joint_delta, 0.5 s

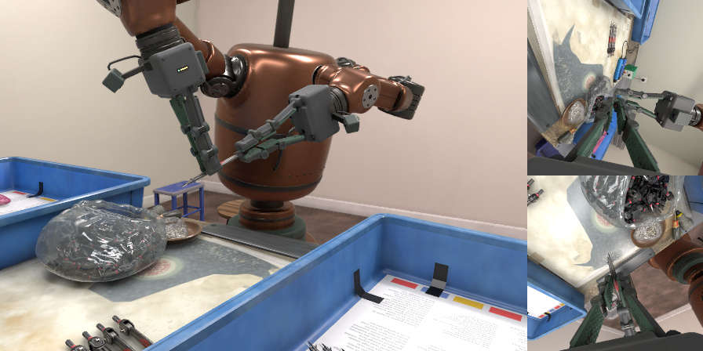R joints -43 127 42 75 144 -80 89, 566 -548 173, 2 37 -93, -100 7 0, 12. L joints 93 2 -62 70 92 -31 71, 571 -469 186, -6 -93 -37, -2 -37 93, 10. Torso joints 235. Camera 1136 -856 289, -79 58 -21, 59 81 1

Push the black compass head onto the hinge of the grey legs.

R502500506503515501503488 L501484501484504500488490
